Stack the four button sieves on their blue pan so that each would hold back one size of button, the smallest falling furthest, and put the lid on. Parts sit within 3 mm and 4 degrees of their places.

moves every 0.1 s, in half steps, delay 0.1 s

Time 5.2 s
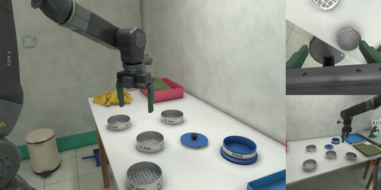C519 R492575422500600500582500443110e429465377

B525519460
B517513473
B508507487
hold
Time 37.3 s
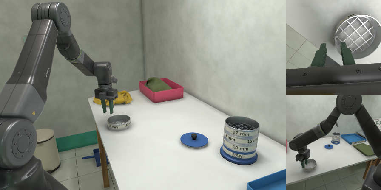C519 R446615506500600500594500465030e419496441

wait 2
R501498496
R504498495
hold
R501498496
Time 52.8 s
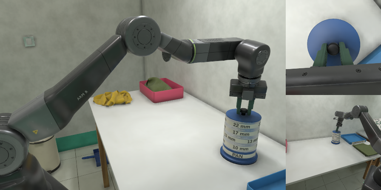C519 R586587429508597523593501464025e492511396

hold
hold
hold
hold
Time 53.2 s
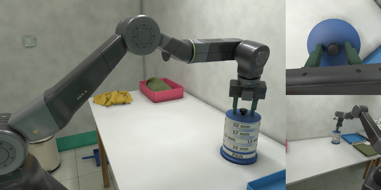C519 R586588429509597523593500464051e492511396

R498496499
R498482499500500500540
R498456499500500500540
R489428496500500500538
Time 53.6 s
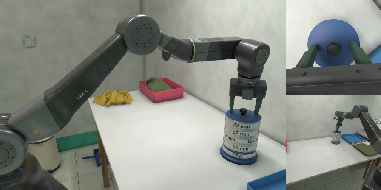C519 R586584429509597523593500465091e491510396

R470410488
R446412478
R422430468
R416452466
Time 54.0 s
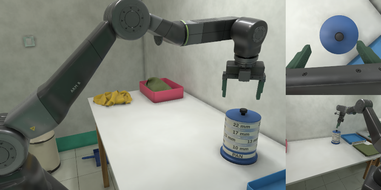C519 R576567425509597523593500464110e481495392

R431466473
R457480484
R481492494
hold
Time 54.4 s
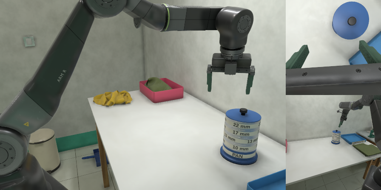C519 R567563421509597523593500464110e472486388

hold
hold
hold
hold
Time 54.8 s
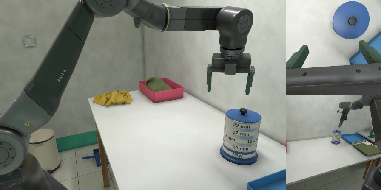C519 R567563421508597523593500464110e472486388

hold
hold
hold
hold
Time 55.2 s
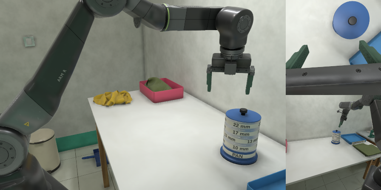C519 R567563421508597523593500465110e472486388

hold
hold
hold
hold
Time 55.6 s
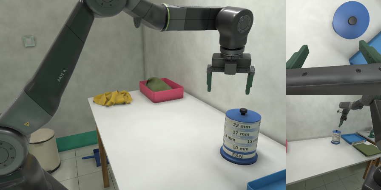C519 R567563421508597523593500465110e472486388

done
